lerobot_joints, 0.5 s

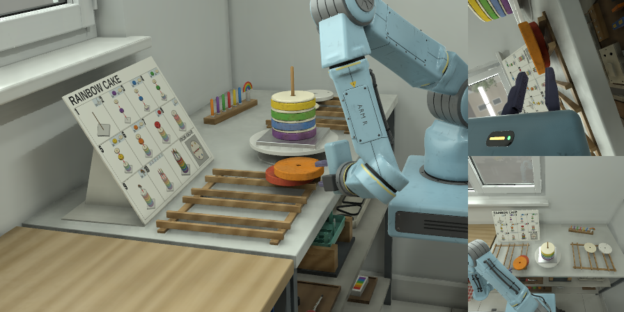R joints -49 50 27 133 143 -110 -48, 313 224 48, 71 -63 -32, -23 22 -95, 30. Torso joints 448. Base. Camera -19 1576 570, 35 -88 -31, -94 -35 -5
{"j1.pos": -49.5, "j2.pos": 50.2, "j3.pos": 26.6, "j4.pos": 132.7, "j5.pos": 143.3, "j6.pos": -110.2, "j7.pos": -47.8, "grip.pos": 42, "t1.pos": 447.8, "forward.pos": 0.0, "left.pos": 0.0, "turn_left.pos": 0.0}

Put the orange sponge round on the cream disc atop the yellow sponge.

{"j1.pos": -43.4, "j2.pos": 51.8, "j3.pos": 25.9, "j4.pos": 134.9, "j5.pos": 136.4, "j6.pos": -109.8, "j7.pos": -46.8, "grip.pos": 42, "t1.pos": 448.9, "forward.pos": 0.0, "left.pos": 0.0, "turn_left.pos": 0.0}
